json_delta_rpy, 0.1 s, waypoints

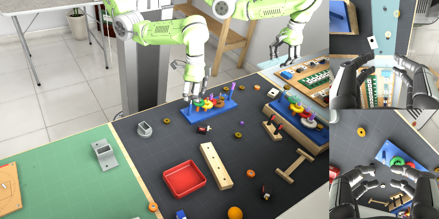R 438 -59 116, 14 10 -98, -58 81 0, 30, tips 19 -25 131, 18 21 131, -18 21 131, -18 -21 131. L 427 396 148, 0 -1 -100, -100 1 0, 38, tips 19 26 146, 18 -27 146, -18 -27 146, -18 26 145. Base. Camera 952 -526 688, -61 39 -69, 50 87 6

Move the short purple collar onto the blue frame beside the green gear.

{"right": {"position": {"x": 0.2, "y": 0.4, "z": 0.2}, "rotation": {"roll": 0.1, "pitch": -0.1, "yaw": 0.5}, "grip": 0.20, "thumb": {"thumb_x": 0.0, "thumb_y": 2.3, "thumb_z": -1.1}, "index": {"index_x": 0.0, "index_y": -0.7, "index_z": 0.0}, "middle": {"middle_x": 0.0, "middle_y": -1.1, "middle_z": -0.5}, "ring": {"ring_x": 0.0, "ring_y": 0.5, "ring_z": 0.0}}, "left": {"position": {"x": 0.3, "y": 0.1, "z": -0.4}, "rotation": {"roll": 0.1, "pitch": 0.0, "yaw": 0.0}, "grip": 0.18, "thumb": {"thumb_x": 0.0, "thumb_y": -22.0, "thumb_z": -8.0}, "index": {"index_x": 0.0, "index_y": 34.6, "index_z": -14.8}, "middle": {"middle_x": 0.0, "middle_y": 35.0, "middle_z": -15.0}, "ring": {"ring_x": 0.0, "ring_y": -33.4, "ring_z": -13.8}}, "base": {"forward": 0.2, "left": 0.5, "turn_left": 0.0}}
